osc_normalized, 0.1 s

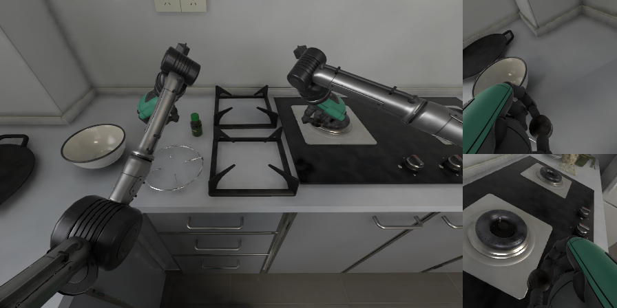R 640 -251 84, 25 1 -97, 4 -100 0, 15, tips 17 26 107, 17 67 108, 6 45 63, -10 43 56, -22 42 51. L 645 204 85, 26 -4 -97, -4 -100 3, 14, tips 17 -27 107, 18 -66 108, 6 -45 62, -10 -43 56, -22 -42 51. Base. Head 0 35. Camera 169 4 432, 70 0 -71, 0 -100 0

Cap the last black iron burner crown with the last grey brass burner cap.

[0.000, 0.000, 0.000, 0.000, 0.000, 0.000, 1.00, 0.000, 0.000, 0.000, 0.000, 0.000, 0.000, 0.000, 0.000, 0.000, 0.000, 0.000, 0.000, 0.000, 0.000, 0.000, 0.000, 0.000, 0.000, 0.000, 0.000, 0.000, 1.00, 0.000, 0.000, 0.000, 0.000, 0.000, 0.000, 0.000, 0.000, 0.000, 0.000, 0.000, 0.000, 0.000, 0.000, 0.000, 0.010, -0.075, 0.000, 0.000, 0.000]
